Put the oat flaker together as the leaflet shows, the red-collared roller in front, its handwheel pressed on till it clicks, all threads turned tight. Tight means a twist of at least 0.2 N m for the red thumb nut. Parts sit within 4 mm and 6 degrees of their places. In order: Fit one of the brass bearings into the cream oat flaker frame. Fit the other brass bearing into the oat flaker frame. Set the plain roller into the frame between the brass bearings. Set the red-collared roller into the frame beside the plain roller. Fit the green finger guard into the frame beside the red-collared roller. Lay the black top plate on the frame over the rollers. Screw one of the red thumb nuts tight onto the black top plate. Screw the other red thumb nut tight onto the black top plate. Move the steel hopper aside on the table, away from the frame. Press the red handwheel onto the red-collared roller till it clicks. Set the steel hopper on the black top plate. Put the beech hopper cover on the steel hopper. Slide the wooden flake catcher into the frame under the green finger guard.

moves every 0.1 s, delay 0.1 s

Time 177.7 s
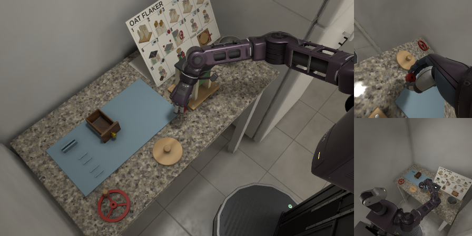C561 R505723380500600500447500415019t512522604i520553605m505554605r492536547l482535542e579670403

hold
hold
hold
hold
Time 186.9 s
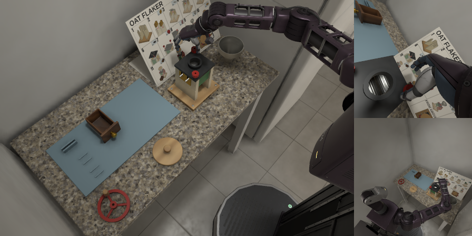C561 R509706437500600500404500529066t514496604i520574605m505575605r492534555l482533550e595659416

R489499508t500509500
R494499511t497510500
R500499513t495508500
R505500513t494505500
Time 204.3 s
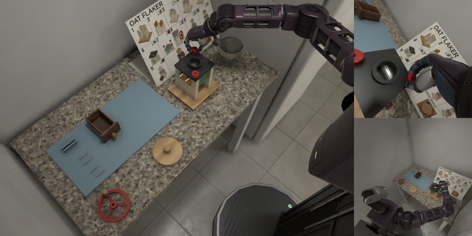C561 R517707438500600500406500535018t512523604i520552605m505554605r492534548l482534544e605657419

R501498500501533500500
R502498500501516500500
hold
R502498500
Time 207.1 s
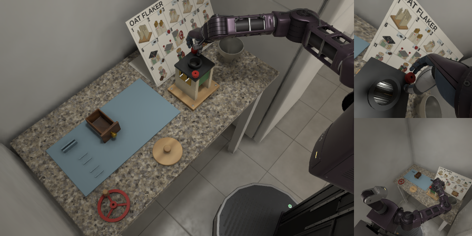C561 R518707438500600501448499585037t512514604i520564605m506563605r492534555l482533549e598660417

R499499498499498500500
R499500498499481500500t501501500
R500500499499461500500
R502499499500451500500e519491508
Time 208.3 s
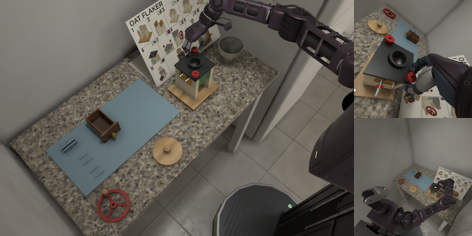C561 R517707438500600499414500450036t513515604i520564605m506563605r492534555l482533549e590657414

hold
hold
hold
Ri500499500m500499500
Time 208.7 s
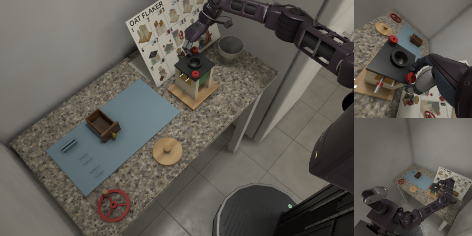C561 R518707438500600500414500449036t513515604i520564605m506563605r492534555l482533549e589657414

Rt500505500i500495500m500495500
hold
Ri500495500m500495500
Rt500504500i500495500m500495500
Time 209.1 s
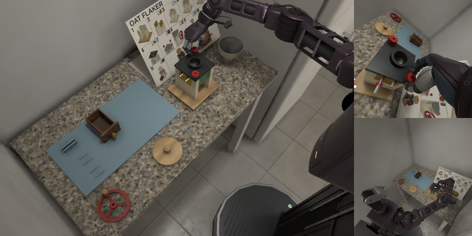C561 R517707438500600500414500449027t513519604i519559605m506558605r492534555l482533549e589657414

Ri500496500m500495500
Rt500503500i500495500m500498500
Rt500501500i500499500
Rt501512497i500495499m499494498r500500499
Rt502522493i499490497m499489496r500500497l500500498
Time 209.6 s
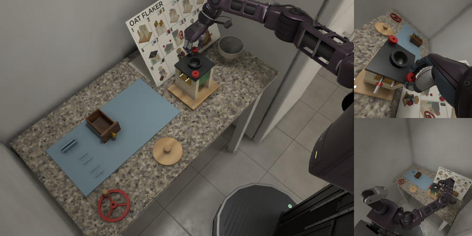C561 R517707438500600500414500449021t513521604i520555606m505556605r492534555l482533549e589657414

Rt502520494m500490496l501500498
R500499499500512500500t502520493i498489496m500490496
R500499499501531500500r500500498l501501498
R501498498500535501500r500500498l500500498
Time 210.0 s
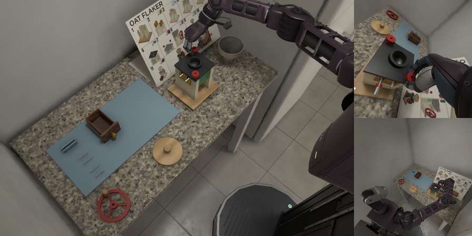C561 R517707438501600500406501466018t511523604i520554605m505554605r492534552l482534547e596657416

R500498497499521502500t504521493i498489497r500500498l500500498
Rt508524492i498488496m499487495r500500498l500500498
Rt510526490i498487496m499486494r500500498
Rt511528488i498487495r500501498l500501498
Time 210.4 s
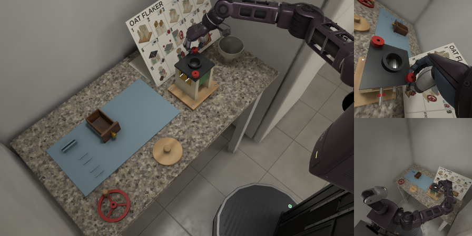C561 R517707438499600499401499484017t507523604i520553605m505554605r492534549l482534545e601657418

R500499499501509499500m500486494
R500499499501525499500t512529488r500501499
R500499499500536500500
R500498498500527501500
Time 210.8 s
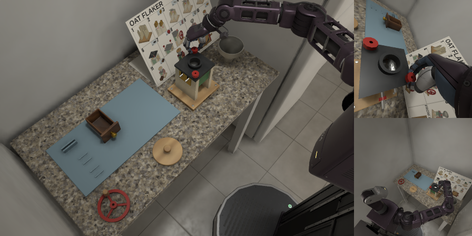C561 R517707438500600500401500512017t507524604i521552605m506554605r492535548l482535543e604655419

Rt514529488r500501499
R500499499500503500500
Rt517529488m498485493
R500499499500504500500
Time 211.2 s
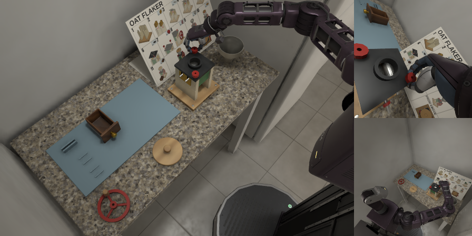C561 R517707438500600500402500522017t506524603i521552605m507554605r492536547l482535543e605655419

R500499498500520499500t518529487i496487495
R500499498500537499500e497505498
R499498499500532500500t519530487
R500498499500516501500
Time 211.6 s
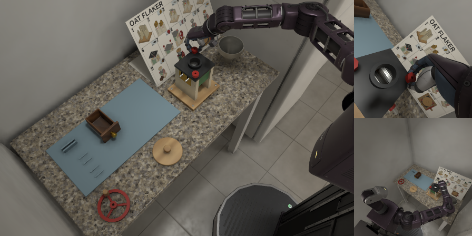C561 R517707438500600500416501554017t506523604i520552605m506554605r492536547l482535543e604656419

hold
R501499500
Rt502520491i499491497m498487494
Rt496492505i500499500m500497499
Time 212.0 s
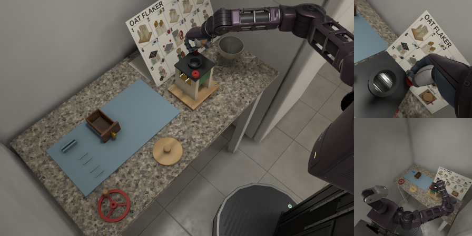C561 R516707438500600499418500557000t526547595i518547603m505550604r492536547l482535543e603657419

Rt493478509i501505501m501505502
Rt494477508i501506501m501507501
Rt494477506i500507500m501507500
Rt491474505i500510501m500510500r500500502l500500501
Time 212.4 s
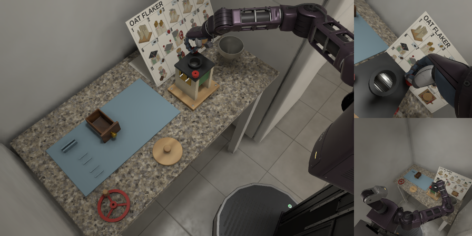C561 R516706438499600500418499557006t525536600i519554605m506557605r492536547l482535543e604656419

Rt488470504i501509501m500507500r500499503l500498504
Rt486467504m499504500r500498504
Rt484465503i501503500r500499505l500499502
Rt481463502l500500501
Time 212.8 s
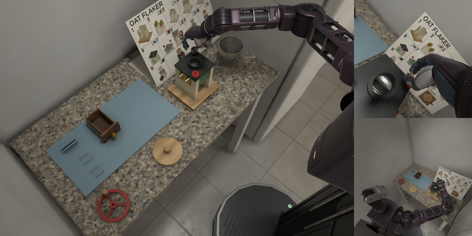C561 R516706438500600500418500558034t517516604i520563605m505564605r492534552l482533547e604656419

Rt489486499r500500503l501500501
Rt501508500
Rt506515501r500500502l500500501
Rt505512501l500500501
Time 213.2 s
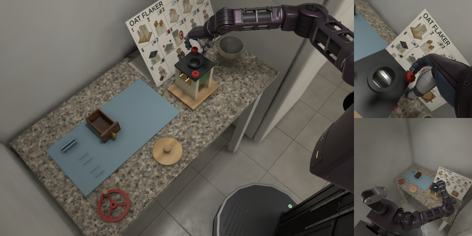C561 R517707438500600499418500557043t510508604i520563605m505564605r492534555l482533548e604657419

Rl500500501
Rt501503500l500500502
hold
R500494498
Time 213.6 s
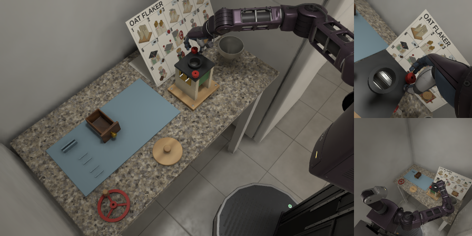C561 R517707438500600499418500557036t512515604i520563605m505564605r492534556l482533550e604656419

R500481498
R506472502500498500500t500491500i500509500m500508500
R521477511500493500500
R536489519500488500500t500492500i500508500m500508500
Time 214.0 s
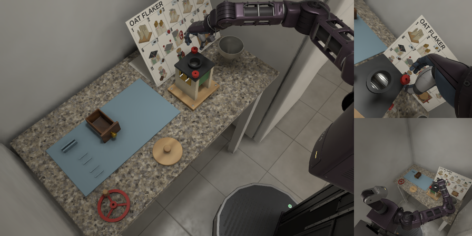C561 R520698440500600500416500554048t512509605i520570605m505570605r492534556l482533550e608653420

R544501524500486500500t500489500i500511500m500511500
R544509525500486500500t500492500i500507500m500508500
R542515524500486500500t500485499i500514499m500515500
R541518523500486500500
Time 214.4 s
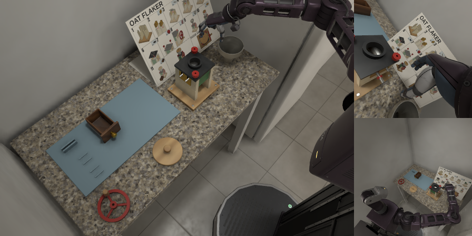C561 R538702450500600499407500536072t512497605i520582606m505582606r492534556l482533550e623652422

R541519523500486500500
R541522522500486500500
R539527521501486500500
R531526517501488500500
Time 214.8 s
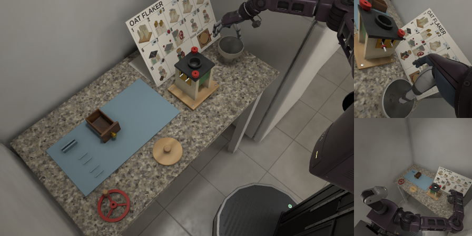C561 R555711459500600499401500517081t512490603i520589604m505589606r492534556l482533550e632654420

R518520510501491500500
R506511502500495499500
R501504499
hold
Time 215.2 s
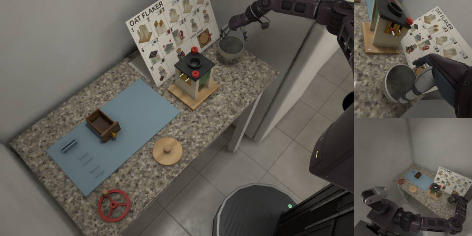C561 R560717462500600499400500509081t512490603i520589604m505589605r492534556l482533550e631656420

hold
Ri500501500
Rt501495498i500506497m500503498r500500503
Rt500488494i499514492m499510494r499503517l501499509
Rt499483489i498517489m499514491r497532539l498511530
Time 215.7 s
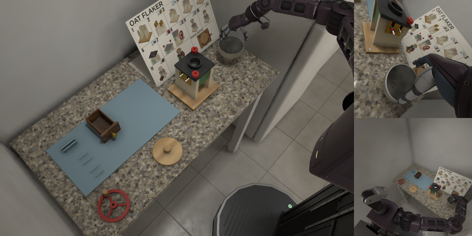C561 R560717462500600500400500509081t513485601i520593603m505593603r492534561l482532552e631656420

Rt498485488i498517488m498514490r497563533l494545536
Rt500490491i499512490m499512491r497571512l491568513
Ri500509491m499508494r501547493l492558491
Rl499529484
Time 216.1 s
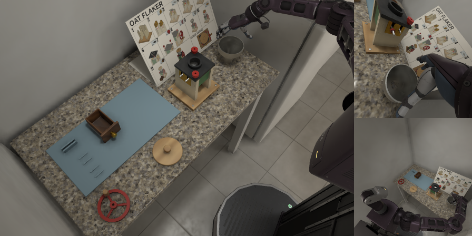C561 R560717462500600500400500509081t512469590i518609593m504609592r488604592l474594581e631656420

Rr501507496l501509491
Ri500500499l501505495
R500504498e498498501
R500514498
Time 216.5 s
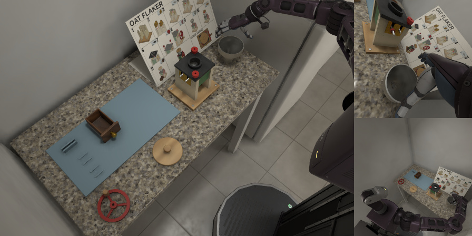C561 R560718462500600500400500509081t512469589i518611589m503611591r489611588l474605570e631656420

R500522499l500501499
R500526498
R500522499
R500515499
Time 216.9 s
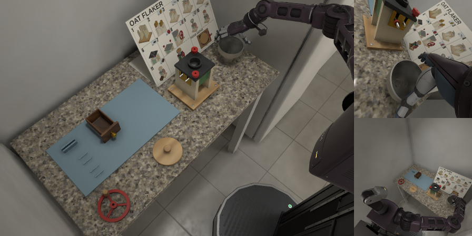C561 R560727462500600499400500509081t512469589i518611589m503611591r489611588l474606569e628660420

R500508499
hold
R500500498
Rt500502501i500496503m500496503r500495503l501497504
Rt500504504i500494505m500495504r500494504l501496505
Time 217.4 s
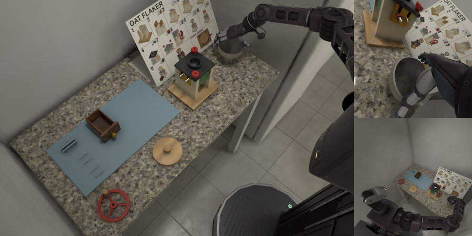C561 R560729462500600500400500509081t512469589i518611590m503611591r489611588l474605569e627662419

Rt500504504m500495504r500495504l501496505
Ri500495504m500495504r500496504l501496505
Rt500502502i500494504m500495504r500496503l501495505
Rt500502501i500494504m500495503r500495504l501496504
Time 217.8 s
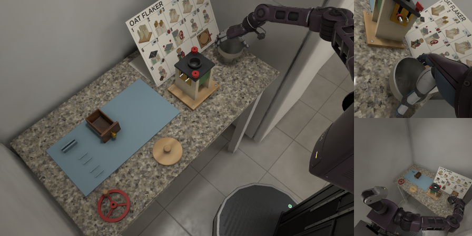C561 R560729462500600500400500509081t512473593i518604595m503604596r490605593l476600576e627662419

Rt500503501i500499500m500495503r500495504l501496504
Rt500504502i500501499m500495503r500495503l500495504
Rt500503502m500496503r500494504l500495504
Rt500499500i500499501m500500499r500497502l500498501
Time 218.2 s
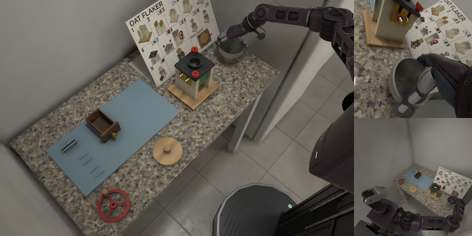C561 R560729462500600500400500509081t513476595i518602596m503599600r490598598l476594581e627662419

Rt500508504i500493503m500497500r500498501
Rt500518508i499488505m500494501r500497501
Rt501522509i499488505m500493502r500496501
Rt501521507i499487505m500490503r500493502l500499501
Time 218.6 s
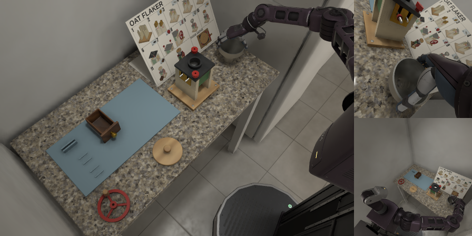C561 R560729462500600500400500509081t513480598i518598598m503598600r489597599l476593582e627662419

Rt500523507i499485506m500488504l500497502
Rl500497503
Rt498523507i500486505m501489503r501496502
hold
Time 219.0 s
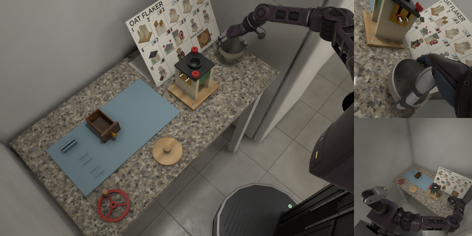C561 R560729462500600500400500509081t514480598i518597599m502597601r489595599l476591584e627661419

R500496499
R500490499t498523506m501490502r501494502
R499477499
R499467498
